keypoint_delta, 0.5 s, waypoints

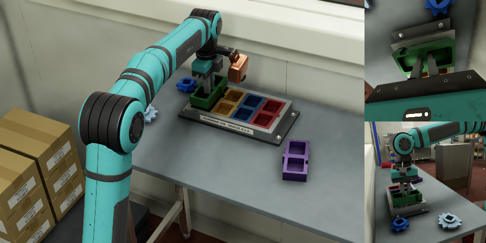R -11 1113 1490, 0 100 0, 49 0 87, 14. Camera 1990, -5 64 77, 100 8 0

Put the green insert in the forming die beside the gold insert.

R501502499506499512494499490
